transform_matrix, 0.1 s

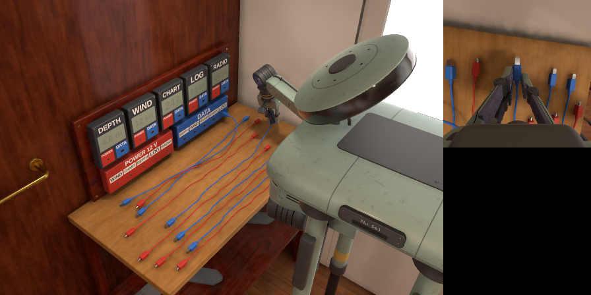R 623 -545 863, -5 -33 -94, -99 -10 9, 14. Base. Camera -122 740 1832, 50 -62 -61, -78 -63 0
matrix: 0.126 -0.991 -0.047 0.623 -0.939 -0.104 -0.327 -0.545 0.319 0.086 -0.944 0.863; gripper: 0.014
base: 0.000 0.000 0.000

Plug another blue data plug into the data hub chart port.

matrix: 0.306 -0.944 -0.125 0.638 -0.858 -0.217 -0.466 -0.527 0.413 0.250 -0.876 0.881; gripper: 0.000
